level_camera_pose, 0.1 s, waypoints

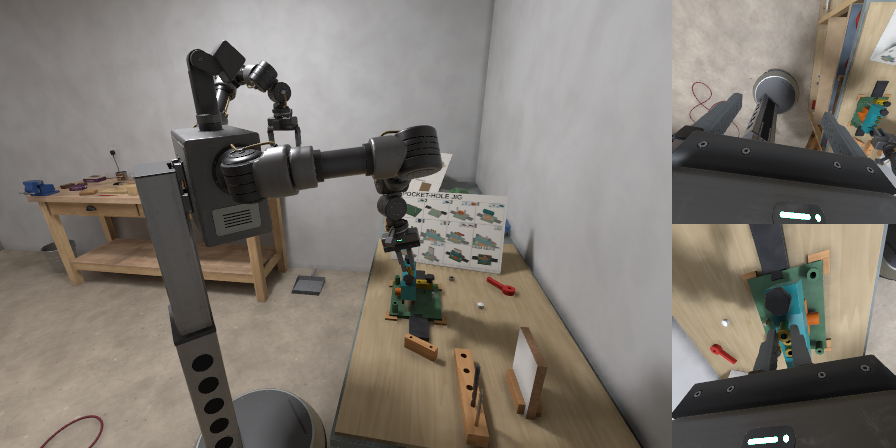R 201 530 924, 25 97 -6, -94 26 20, 18. L -211 202 1327, 0 100 0, 90 0 -44, 110. Base. Camera 691, -2 37 93, 100 5 0
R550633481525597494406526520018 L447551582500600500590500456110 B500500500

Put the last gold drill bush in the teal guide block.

R551633481525597494406526521000
